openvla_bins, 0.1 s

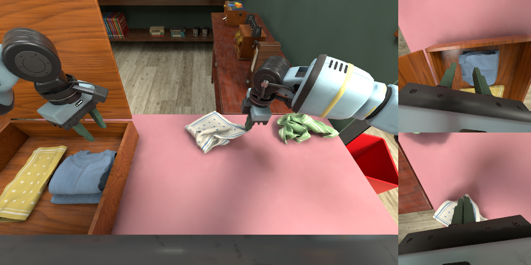R 176 -27 576, -1 56 83, 1 83 -56, 2. L -284 -6 445, 1 61 79, -34 75 -57, 38. Base. Head 0 52. Camera 537, 0 -62 -79

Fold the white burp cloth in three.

128 131 127 127 128 128 0 132 128 129 128 129 129 87 128 128 128 128 128
